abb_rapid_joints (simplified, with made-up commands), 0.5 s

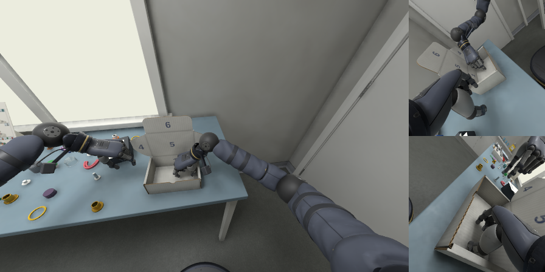R joints 51 18 -58 93 68 -72 -32, 494 41 17, 8 0 -100, 2 100 0, 30, tips 14 15 124, 15 77 125, 6 44 74, -10 40 66, -21 39 59. L joints 62 68 -60 100 117 -67 -65, 492 264 123, 13 -12 -98, -8 99 -13, 31, tips 15 -15 124, 15 -79 125, 6 -43 77, -10 -41 66, -21 -40 59. Torso joints 630. Base. Camera 130 -10 551, 76 -8 -65, -10 -99 0
T_ROB_R: MoveAbsJ [51.0,18.2,-58.0,92.9,68.0,-72.0,-32.1], v10, fine, tool0;
T_ROB_R: g_MoveTo 30.1;
T_ROB_R: Set_thumb [13.7,15.2,124.2];
T_ROB_R: Set_index [15.2,77.0,125.2];
T_ROB_R: Set_middle [5.8,43.6,74.3];
T_ROB_R: Set_ring [-10.0,40.0,66.5];
T_ROB_R: Set_little [-21.3,39.1,59.5];
T_ROB_L: MoveAbsJ [62.3,68.3,-60.2,100.2,116.6,-66.8,-64.5], v10, fine, tool0;
T_ROB_L: g_MoveTo 30.8;
T_ROB_L: Set_thumb [15.1,-14.8,124.3];
T_ROB_L: Set_index [15.4,-78.6,125.2];
T_ROB_L: Set_middle [5.8,-42.6,76.7];
T_ROB_L: Set_ring [-10.3,-40.6,66.2];
T_ROB_L: Set_little [-21.4,-39.5,59.1];
Set_torso [629.9];
Set_base [0.0,0.0,0.0];

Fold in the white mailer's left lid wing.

T_ROB_R: MoveAbsJ [50.7,17.5,-59.1,91.0,67.1,-71.9,-32.7], v20, fine, tool0;
T_ROB_R: g_MoveTo 38.7;
T_ROB_R: Set_thumb [13.0,14.5,124.2];
T_ROB_R: Set_index [14.2,92.1,125.3];
T_ROB_R: Set_middle [5.8,43.6,74.7];
T_ROB_R: Set_ring [-10.1,40.8,66.5];
T_ROB_R: Set_little [-20.5,39.1,59.5];
T_ROB_L: MoveAbsJ [64.9,56.4,-58.7,67.8,133.4,-80.4,-81.0], v300, fine, tool0;
T_ROB_L: g_MoveTo 30.9;
T_ROB_L: Set_thumb [15.1,-14.6,124.3];
T_ROB_L: Set_index [15.3,-78.5,125.1];
T_ROB_L: Set_middle [5.8,-43.2,75.6];
T_ROB_L: Set_ring [-10.3,-40.6,65.8];
T_ROB_L: Set_little [-21.1,-39.6,59.1];
Set_torso [628.5];
